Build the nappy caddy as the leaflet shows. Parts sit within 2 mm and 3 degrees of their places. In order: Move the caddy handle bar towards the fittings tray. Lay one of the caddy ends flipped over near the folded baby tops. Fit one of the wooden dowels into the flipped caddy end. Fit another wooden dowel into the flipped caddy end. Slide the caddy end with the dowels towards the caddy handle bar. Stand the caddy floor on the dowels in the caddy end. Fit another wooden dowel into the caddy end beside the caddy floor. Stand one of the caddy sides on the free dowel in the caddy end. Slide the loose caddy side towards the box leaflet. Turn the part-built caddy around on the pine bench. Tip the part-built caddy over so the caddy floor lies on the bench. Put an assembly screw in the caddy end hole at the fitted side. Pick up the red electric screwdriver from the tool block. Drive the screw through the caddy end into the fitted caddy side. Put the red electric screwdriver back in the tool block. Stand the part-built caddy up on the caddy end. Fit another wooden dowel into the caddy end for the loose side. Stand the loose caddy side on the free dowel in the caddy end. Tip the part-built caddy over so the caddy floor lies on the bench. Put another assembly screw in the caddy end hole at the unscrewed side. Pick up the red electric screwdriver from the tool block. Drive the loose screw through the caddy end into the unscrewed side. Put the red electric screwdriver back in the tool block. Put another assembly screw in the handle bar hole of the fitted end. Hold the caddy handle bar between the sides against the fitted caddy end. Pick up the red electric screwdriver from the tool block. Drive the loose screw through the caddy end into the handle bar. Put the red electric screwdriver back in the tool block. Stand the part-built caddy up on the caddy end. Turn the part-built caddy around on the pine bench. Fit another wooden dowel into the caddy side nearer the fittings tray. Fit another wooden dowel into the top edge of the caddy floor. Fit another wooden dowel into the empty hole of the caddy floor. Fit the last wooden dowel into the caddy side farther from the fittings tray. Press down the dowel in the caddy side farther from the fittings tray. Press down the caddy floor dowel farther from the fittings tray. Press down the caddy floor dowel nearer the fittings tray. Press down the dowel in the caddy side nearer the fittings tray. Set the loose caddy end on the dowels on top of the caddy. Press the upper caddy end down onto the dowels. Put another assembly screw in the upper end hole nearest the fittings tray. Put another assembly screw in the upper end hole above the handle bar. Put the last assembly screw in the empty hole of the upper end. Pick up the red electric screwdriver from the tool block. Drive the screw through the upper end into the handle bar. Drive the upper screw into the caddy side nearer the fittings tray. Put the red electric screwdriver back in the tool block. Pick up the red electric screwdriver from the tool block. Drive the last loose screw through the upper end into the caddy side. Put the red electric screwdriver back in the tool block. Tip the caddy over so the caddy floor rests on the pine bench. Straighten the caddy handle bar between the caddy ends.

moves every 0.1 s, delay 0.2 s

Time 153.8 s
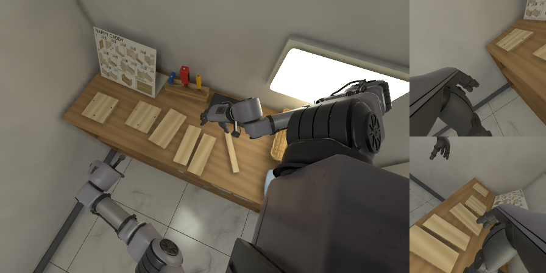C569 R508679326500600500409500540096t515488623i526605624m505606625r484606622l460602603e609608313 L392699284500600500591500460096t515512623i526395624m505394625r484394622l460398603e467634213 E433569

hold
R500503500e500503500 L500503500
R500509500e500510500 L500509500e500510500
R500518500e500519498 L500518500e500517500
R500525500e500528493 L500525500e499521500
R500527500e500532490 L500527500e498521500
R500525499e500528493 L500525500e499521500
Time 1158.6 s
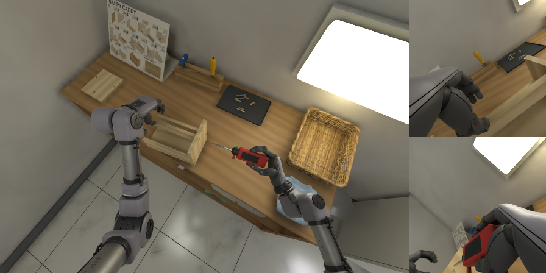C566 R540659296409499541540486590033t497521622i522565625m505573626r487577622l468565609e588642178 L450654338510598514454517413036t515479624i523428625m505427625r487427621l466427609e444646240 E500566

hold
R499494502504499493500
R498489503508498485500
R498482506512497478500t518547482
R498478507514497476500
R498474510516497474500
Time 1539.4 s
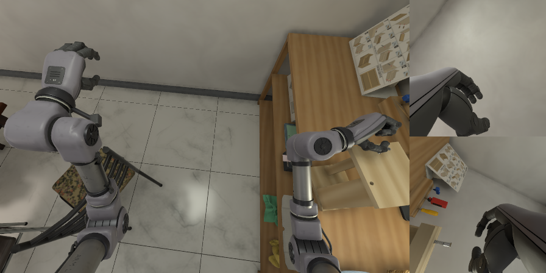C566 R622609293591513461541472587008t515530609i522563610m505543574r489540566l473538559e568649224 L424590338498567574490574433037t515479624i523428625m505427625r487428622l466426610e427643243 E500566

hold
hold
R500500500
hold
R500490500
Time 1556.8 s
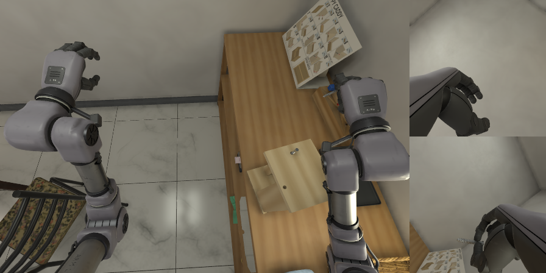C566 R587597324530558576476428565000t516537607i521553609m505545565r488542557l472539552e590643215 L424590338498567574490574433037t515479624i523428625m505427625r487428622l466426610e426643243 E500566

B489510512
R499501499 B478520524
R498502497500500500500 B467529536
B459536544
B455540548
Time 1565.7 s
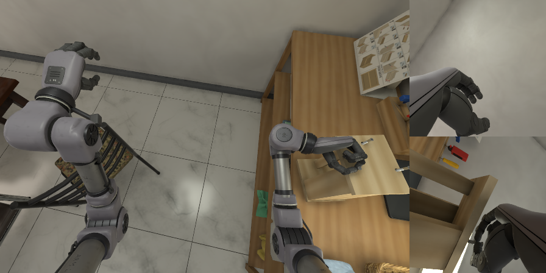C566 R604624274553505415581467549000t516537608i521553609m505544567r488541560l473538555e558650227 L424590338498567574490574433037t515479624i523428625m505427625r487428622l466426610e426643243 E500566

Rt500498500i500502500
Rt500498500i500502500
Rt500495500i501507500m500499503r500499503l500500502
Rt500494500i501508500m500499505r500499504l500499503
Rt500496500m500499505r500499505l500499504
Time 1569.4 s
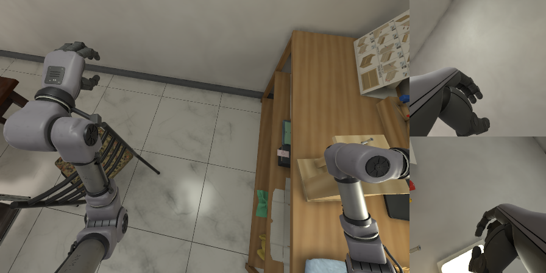C566 R637599269580552471560431541007t516530608i522563610m505543574r489540566l473537559e606634209 L424590338498567574490574433037t515479624i523428625m505427625r487428622l466426610e426643243 E500566

R512509531510490518500
R513512530509494521500
R513514529508497523500
R513515527508500524500
R514516525507503525500
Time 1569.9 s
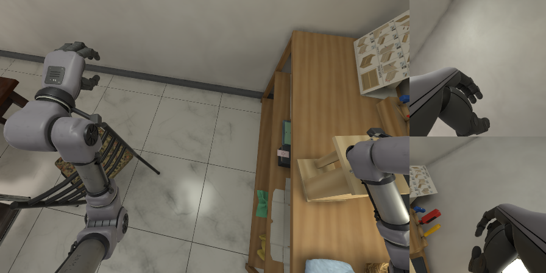C566 R643604286562578496572444541007t516530608i522563610m505543574r489540566l473537559e618620211 L424590338498567574490574433037t515479624i523428625m505427625r487428622l466426610e426643243 E500566

R515516522507507527500
R514514520507509527500
R513512516507511526500
R510509513506510523500
R508506509505509519500
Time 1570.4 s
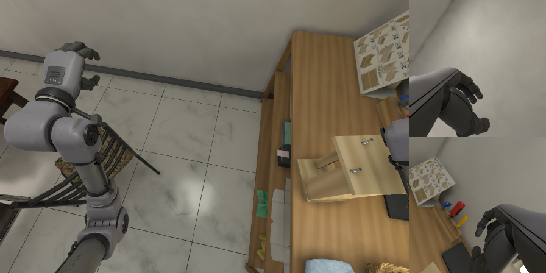C566 R649613297522597504594477527007t516530608i522563610m505543574r489540566l473537559e624610217 L424590338498567574490574433037t515479624i523428625m505427625r487428622l466426610e426643243 E500566

R505504506504506513500
R502502503502504507500
hold
R499500501
hold
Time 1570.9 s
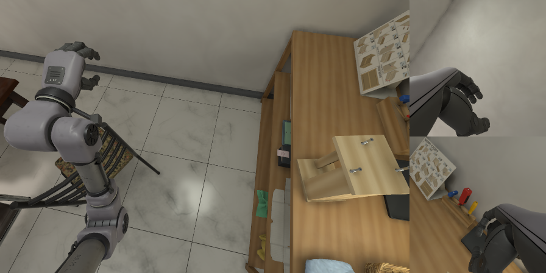C566 R651616301498599510599500514007t516530608i522563610m505543574r489540566l473537559e626606219 L424590338498567574490574433037t515479624i523428625m505427625r487428622l466426610e426643243 E500566

hold
R500495500e502493498 L500495500e500495500
R500487500e502485498 L500487500e500487500
R500478500e501478499 L500478500e500479501
R500474500e500476501 L500474500e500476503
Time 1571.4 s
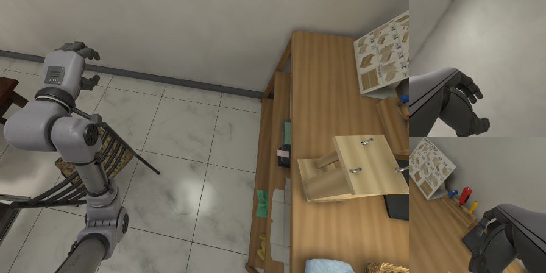C566 R651615301499599510599500514007t516530608i522563610m505543574r489540566l473537559e626604219 L424590338498567574490574433037t515479624i523428625m505427625r487428622l466426610e426642243 E500566

R500472500e500476502 L500472500e500475504
R500475500e500477501 L500475500e500477502
R500483500e500479498 L500483500e500480497
R500491500e500485497 L500490500e500487494
L500498500
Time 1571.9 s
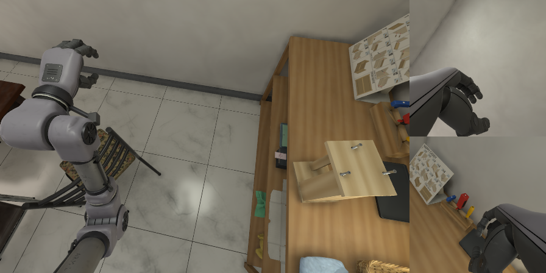C566 R651614301499599510599500514007t516530608i522563610m505543574r489540566l473537559e626604219 L424589338498567574490574433037t515479624i523428625m505427625r487428622l466426610e426642244 E500566

hold
hold
hold
R500499500
B505498497
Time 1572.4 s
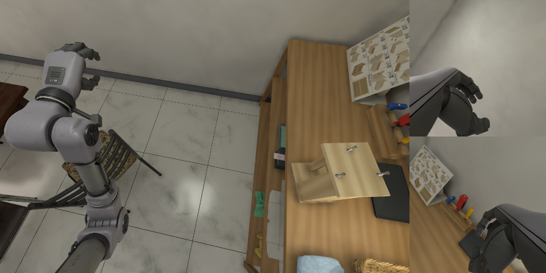C566 R651616301499600510599500514007t516530608i522563610m505543574r489540566l473537559e626606219 L424590338498567574490574433037t515479624i523428625m505427625r487428622l466426610e427643243 E500566

B514495491
B526492483
B537488476
B546484469
B554481464
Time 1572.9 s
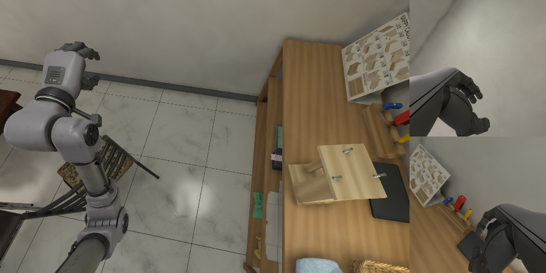C566 R651616301499599510599500514007t516530608i522563610m505543574r489540566l473537559e626606219 L424590338498567574490574433037t515479624i523428625m505427625r487428622l466426610e427643243 E500566

B560479459
B564478457
B567477455
B566477456
B562478458
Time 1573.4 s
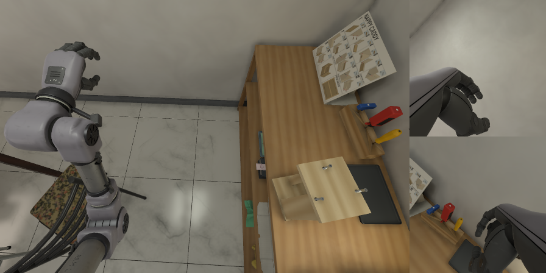C566 R651616301498599510599500514007t516530608i522563610m505543574r489540566l473537559e626606219 L424590338498567574490574433037t515479624i523428625m505427625r487428622l466426610e427643243 E500566

B558479460
B551482465
B543485471
B532489478
B521493486
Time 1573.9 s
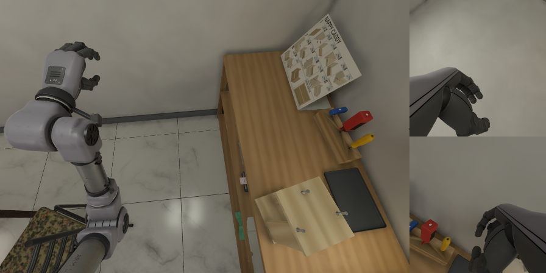C566 R651615301499599510599500514007t516530608i522563610m505543574r489540566l473537559e626606218 L424590338498567574490574433037t515479624i523428625m505427625r487428622l466426610e427643242 E500566

hold
hold
hold
hold
hold
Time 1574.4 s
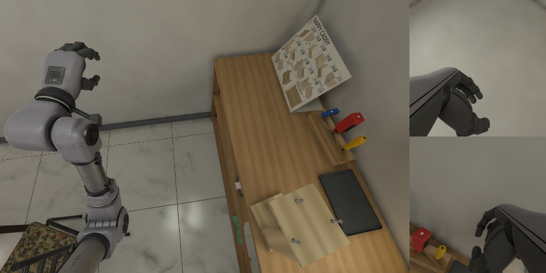C566 R651616301498600510599500514007t516530608i522563610m505543574r489540566l473537559e626606219 L424590338498567574490574433037t515479624i523428625m505427625r487428622l466426610e427643243 E500566

hold
hold
Rt500499501i500501502m500500501
Rt500494507i501509509m500501509r500499504l500500501
Rt499480515i502524516m500512532r500501523l501498512
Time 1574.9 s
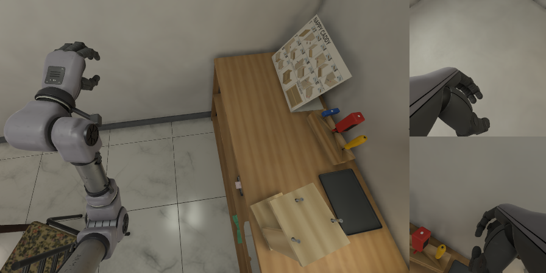C566 R651616301499599510599500514008t515530608i522563610m505543574r489540566l473537559e626606219 L424590338498567574490574433037t515479624i523428625m505427625r487428622l466426610e426643243 E500566

Rt499466514i503534513m500541547r499525550l499508537
Rt500465508i503529506m500554540r496552552l493539548
Rt501476501i502520499m500549520r495564532l488560533
Rm500527503r496541509l488557508
Rm500513500r498522498
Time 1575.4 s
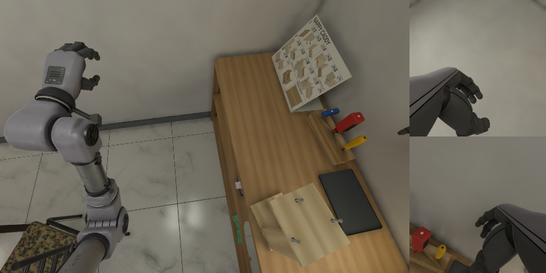C566 R651616301499599510599500514091t515491624i526602625m505593625r486584624l467570610e626606219 L424590338498567574490574433037t515479624i523428625m505427625r487428622l466426610e427643243 E500566

Rm500506500
R499501506502500501500t500503501i499495501m500495500r500500499l501494503
R498503518506500505500t500506501i499491501m500489500r501493500l501493503
R497506533509501508500t500510501i499489501m500488500r501489500l502493503
R496510545511502508500t500511500i499489500m500490500r501489500l501496502
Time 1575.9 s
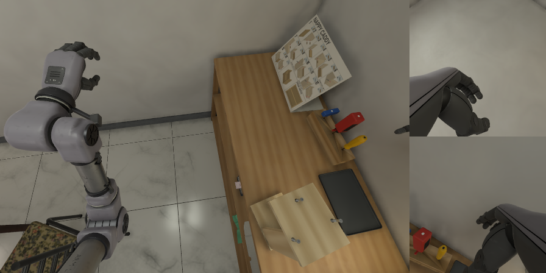C566 R651616304496599513599502515094t515491624i525600625m505599625r484601622l462595607e624608222 L424590338498567574490574433037t515479624i523428625m505427625r487428622l466426610e427643243 E500566

R495515550510502507500t499511500i499490500m500495500r501490500l501497501
R496520549508501505500t499504500i500496500m500495500r500496500l500498501
R499523542504501502500t500504500i500497500m500497500r500496500
R501527535501501499500t500508500i500497500
R502531528497501496500t500501500i500500499r500499500
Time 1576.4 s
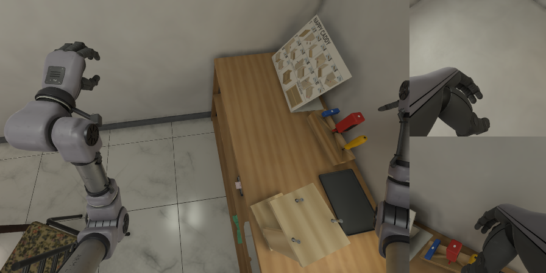C566 R649624328485595527598511513070t515503624i524589626m505589625r485589622l463588609e607617244 L424590338498567574490574433037t515479624i523428625m505427625r487428622l466426610e427643243 E500566

R503536522494501494500t500501500i500500499r500499500
R503538516492500493500i500501500
R504536509492499493500
R504531504492498493500
R503524501493498494500
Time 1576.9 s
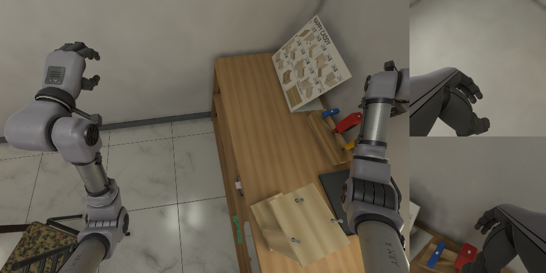C566 R651641338493598517599505513066t515506624i524588625m505588625r486587622l464587610e595618256 L424590338498567574490574433037t515479624i523428625m505427625r487428622l466426610e427643243 E500566

R502516501495499496500
R501508500
hold
hold
hold
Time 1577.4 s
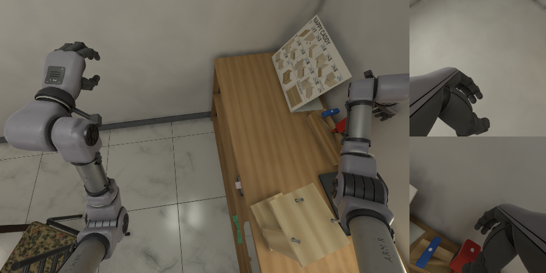C566 R652648338498599510599500514066t515507624i524588625m505588625r486587622l464587610e591618258 L424590338498567574490574433037t515479624i523428625m505427625r487428622l466426610e427643243 E500566

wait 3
R501510500500501500500
R501522501499501500500
R501532501499501500500
R501534501499501500500
R501535500
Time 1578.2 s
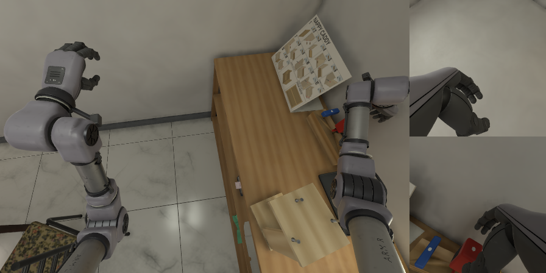C566 R653654338498600509599500513066t515507624i524588625m505588625r486587622l464587610e590618258 L424590338498567574490574433037t515479624i523428625m505427625r487428622l466426610e426643243 E500566

R500531500500501500500
R500524500
R500517500
R500509501
hold
